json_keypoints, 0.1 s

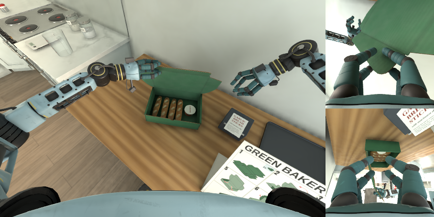R 525 -333 210, 3 62 -78, -100 5 0, 24, tips 19 -20 131, 19 20 131, -19 20 131, -19 -20 131. L 567 25 290, 38 -91 -16, 85 41 -32, 9, tips 19 12 130, 19 -14 131, -19 -12 130, -19 13 131. Base. Head 0 56. Camera 125 -1 642, 56 0 -83, 0 -100 0
{"right": {"points": [521.4, -407.4, 304.6, 547.2, -334.2, 210.5, 503.2, -332.0, 210.4], "thumb": [18.7, -20.3, 131.0], "index": [18.6, 20.0, 131.2], "middle": [-18.6, 19.9, 131.2], "ring": [-18.6, -19.6, 130.9]}, "left": {"points": [521.0, 134.5, 308.6, 579.7, 31.4, 285.2, 554.6, 19.2, 294.6], "thumb": [19.3, 12.1, 130.4], "index": [18.6, -13.6, 131.5], "middle": [-18.6, -12.4, 130.4], "ring": [-18.6, 13.5, 130.8]}, "base": [0.0, 0.0, 0.000], "head": [0.002, 0.977]}

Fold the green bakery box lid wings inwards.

{"right": {"points": [521.3, -407.3, 304.6, 547.4, -334.1, 210.5, 503.0, -331.9, 210.4], "thumb": [18.7, -19.7, 131.4], "index": [18.6, 20.2, 131.3], "middle": [-18.6, 20.2, 131.2], "ring": [-18.6, -20.0, 131.0]}, "left": {"points": [501.3, 137.0, 270.3, 564.9, 34.1, 274.9, 536.3, 21.2, 273.2], "thumb": [18.5, 13.7, 131.2], "index": [18.6, -13.5, 131.5], "middle": [-18.6, -14.2, 131.2], "ring": [-18.6, 14.0, 131.2]}, "base": [0.0, 0.1, 0.000]}
